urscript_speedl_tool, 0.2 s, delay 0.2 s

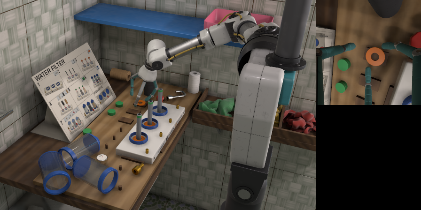R -53 879 1580, -26 94 23, 71 34 -61, 69, tips 0 -40 200, 36 21 200, -36 20 199. Base. Camera 1702, 2 50 87, 100 -5 0

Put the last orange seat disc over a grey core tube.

speedl(in_tool([0.000, 0.000, 0.000, 0.00, 0.00, 0.00]), a=5)
rq_move(154)
set_thumb([0.000, 0.000, 0.000])
set_index([0.000, 0.000, 0.000])
set_middle([0.000, 0.000, 0.000])
set_base([0.000, 0.000, 0.00])
